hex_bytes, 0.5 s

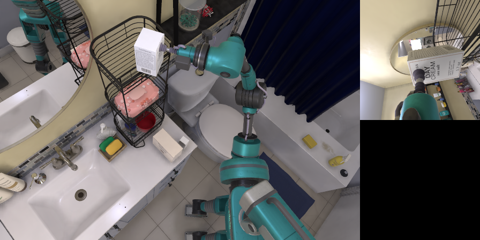R 5 521 437, -94 15 30, 17 98 5, 0. Camera 1288, 10 91 40, 99 -11 0

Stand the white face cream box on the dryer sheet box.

6A499964F86B47E775FFF
